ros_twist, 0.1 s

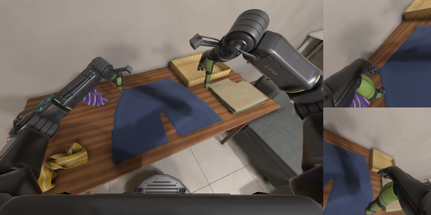R 494 -172 1054, 0 0 -100, 100 0 0, 96, tips 15 -12 123, 21 106 124, 4 106 125, -13 107 122, -28 104 102. L 617 236 884, -1 0 -100, -99 -11 1, 46, tips 15 -17 124, 21 -78 125, 4 -79 125, -12 -79 122, -27 -81 109. Base. Head 0 52. Camera 99 0 1351, 61 0 -79, 0 -100 0

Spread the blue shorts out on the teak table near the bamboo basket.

right_twist: {linear: {x: 0.000, y: 0.000, z: 0.000}, angular: {x: 0.00, y: 0.00, z: 0.00}}
right_gripper: {position: 0.096}
right_thumb: {thumb_x: 0.000, thumb_y: 0.000, thumb_z: 0.000}
right_index: {index_x: 0.000, index_y: 0.000, index_z: 0.000}
right_middle: {middle_x: 0.000, middle_y: 0.000, middle_z: 0.000}
right_ring: {ring_x: 0.000, ring_y: 0.000, ring_z: 0.000}
right_little: {little_x: 0.000, little_y: 0.000, little_z: 0.000}
left_twist: {linear: {x: 0.099, y: 0.013, z: -0.143}, angular: {x: 0.00, y: -0.01, z: 0.10}}
left_gripper: {position: 0.048}
left_thumb: {thumb_x: 0.000, thumb_y: 0.000, thumb_z: 0.000}
left_index: {index_x: 0.000, index_y: 0.000, index_z: 0.000}
left_middle: {middle_x: 0.000, middle_y: 0.000, middle_z: 0.000}
left_ring: {ring_x: 0.000, ring_y: 0.000, ring_z: 0.000}
left_little: {little_x: 0.000, little_y: 0.000, little_z: 0.000}
cmd_vel: {linear: {x: 0.000, y: 0.000}, angular: {z: 0.00}}
head: {pan: 0.00, tilt: 0.00}
